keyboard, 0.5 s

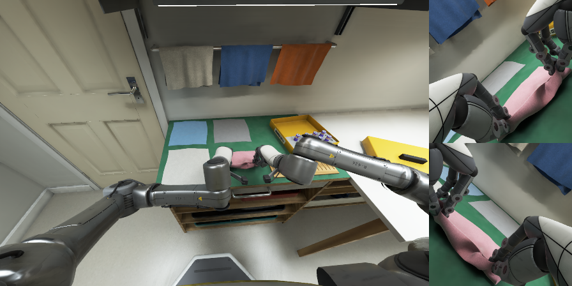R 195 526 391, -5 96 27, -26 -27 93, 0, tips 19 50 132, 28 58 137, 6 65 133, -11 56 132. L 50 525 383, 3 96 27, -20 27 -94, 0, tips 18 -47 134, 27 -57 137, 6 -61 132, -11 -55 132. Base. Head -4 45. Camera 563, 0 71 70, 100 0 0

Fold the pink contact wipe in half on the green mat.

R> a1 r26 w18 i3 L> a2 r28 w18 i3
